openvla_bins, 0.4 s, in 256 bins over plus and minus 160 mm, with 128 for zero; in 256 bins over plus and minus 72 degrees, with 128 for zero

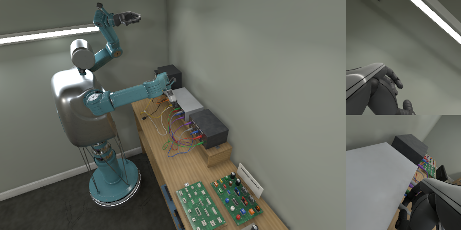R 10 -60 1305, 12 69 71, 39 63 -67, 0, tips 15 36 105, 18 58 108, 6 45 62. L -196 -491 945, 68 57 -47, -74 54 -41, 18, tips 17 -24 107, 17 -70 108, 7 -43 74. Base. Camera 1743, -4 -78 -62

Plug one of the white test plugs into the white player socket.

127 126 126 128 128 128 16 128 123 129 127 133 128 128 128 130 128 128 128 128 128 128 48 128 128 128 128 128 128 128 128 128 128 128 128
